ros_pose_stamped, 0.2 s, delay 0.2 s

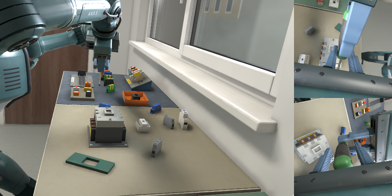R 383 -19 256, 0 65 -76, 0 76 65, 58. L 382 3 237, -1 -70 -71, -100 0 1, 26. Base. Camera 377 -850 402, 19 94 -29, 98 -16 12
right_pose: {position: {x: 0.3825, y: -0.0193, z: 0.2562}, orientation: {x: 0.000, y: 0.937, z: 0.349, w: 0.001}}
right_gripper: {position: 0.0583}
left_pose: {position: {x: 0.3817, y: 0.0026, z: 0.2368}, orientation: {x: 0.655, y: -0.653, z: 0.265, w: 0.271}}
left_gripper: {position: 0.0262}
base: {forward: 0.0000, left: 0.0000, turn_left: 0.000}

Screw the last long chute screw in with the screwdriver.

right_pose: {position: {x: 0.3820, y: -0.0290, z: 0.2678}, orientation: {x: 0.000, y: 0.937, z: 0.349, w: 0.001}}
right_gripper: {position: 0.0597}
left_pose: {position: {x: 0.3820, y: 0.0080, z: 0.2353}, orientation: {x: 0.656, y: -0.653, z: 0.266, w: 0.271}}
left_gripper: {position: 0.0010}
